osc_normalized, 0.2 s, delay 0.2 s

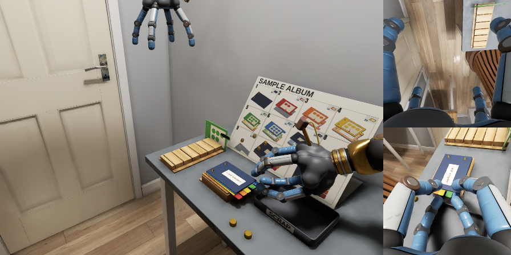R 588 80 83, -41 76 -51, 67 -12 -73, 33, tips 0 -27 179, 26 0 178, 0 26 179, -27 0 179. L 589 582 392, -1 0 -100, 64 -77 0, 195, tips 0 110 179, 110 0 179, 0 -110 179, -110 0 179. Base. Camera 122 -224 496, 53 72 -45, 80 -60 0

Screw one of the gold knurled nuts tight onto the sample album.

[-0.009, -0.001, 0.058, -0.012, -0.183, 0.109, 0.65, 0.000, 0.000, 0.000, 0.000, 0.000, 0.000, 0.000, 0.000, 0.000, 0.000, 0.000, 0.000, 0.000, 0.000, 0.000, 0.000, 0.000, 0.000, -1.00, 0.000, 0.000, 0.000, 0.000, 0.000, 0.000, 0.000, 0.000, 0.000, 0.000, 0.000, 0.000, 0.000, 0.000, 0.000]
